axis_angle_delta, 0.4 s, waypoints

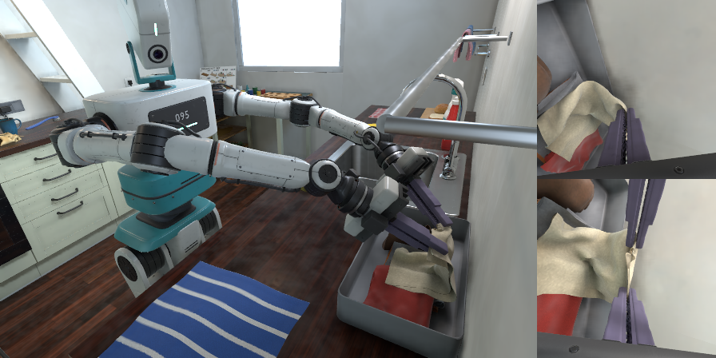R 810 -8 1047, 80 29 -53, 55 2 84, 3. L 805 85 1048, 72 -52 -45, 53 1 85, 4. Base. Camera 823 -566 1444, -52 73 -44, 83 55 -6

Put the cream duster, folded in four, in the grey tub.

right position: -3.2 -0.1 -2.5; rotation: -0.05 1.00 -0.02 5.0; gripper: 0.0
left position: -3.2 0.0 -2.5; rotation: -0.18 0.96 -0.21 5.5; gripper: 0.2
base: 0.0 0.0 0.0
